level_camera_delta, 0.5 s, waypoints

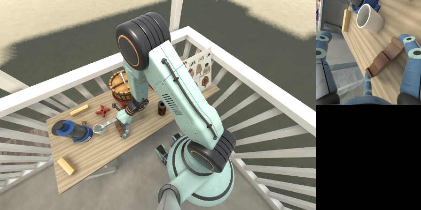R -268 642 178, -68 57 -45, 48 82 31, 142, tips 0 -88 143, 67 39 146, -66 36 146. Base. Camera 714, 0 89 47, 100 0 0

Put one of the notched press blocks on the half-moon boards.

R500455500500500500487t500500500i484496503m515497503 B500500500
